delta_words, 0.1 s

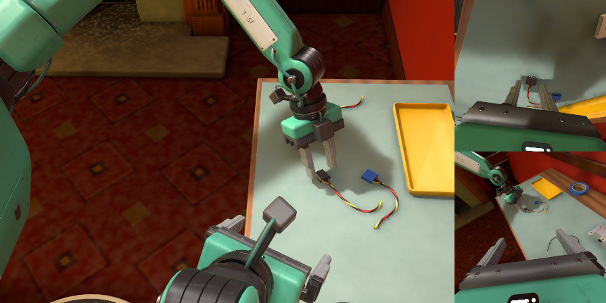R 31 541 318, 35 63 70, 87 5 -48, 110. L 141 761 621, 20 91 -36, 88 0 48, 40. Camera 789, -5 75 66, 100 6 0

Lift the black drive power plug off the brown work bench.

R right 0 tipaway 0 L right 1 down 12 near 2 tipaway 0 close 3
